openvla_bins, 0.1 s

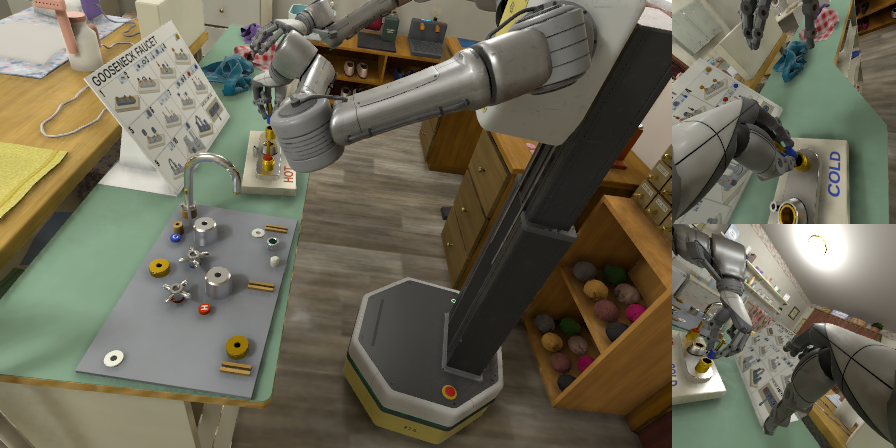R -186 -481 1196, -50 86 13, -44 -11 -89, 104, tips 9 -10 133, 25 112 135, 6 113 135, -11 113 131. L -178 -297 1113, -13 75 65, 67 55 -50, 11, tips 16 -36 134, 26 -64 135, 6 -63 135, -11 -47 60. Base. Camera 1479, 12 -75 -66

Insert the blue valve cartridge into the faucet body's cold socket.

128 128 128 128 128 128 255 128 128 128 128 128 128 128 128 128 128 128 128 128 128 128 128 128 128 0 128 128 128 128 128 128 128 128 128 128 128 128 128 128 128
